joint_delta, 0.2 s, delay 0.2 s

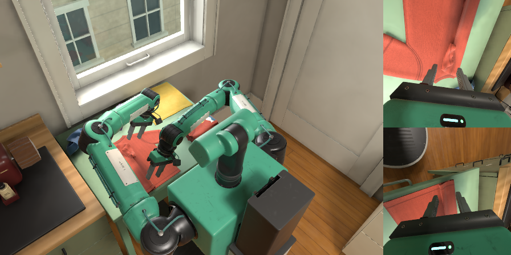R joints 82 27 -89 127 76 -62 102, 391 64 831, 1 52 -85, 0 85 52, 45. L joints 103 -2 -114 72 -81 101 -113, 618 8 839, 0 52 -85, 2 85 52, 50. Torso joints 488. Base. Camera -249 412 1912, 51 -44 -74, -65 -76 1

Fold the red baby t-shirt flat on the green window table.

R510500501501515485499500 L499498506495503497499500
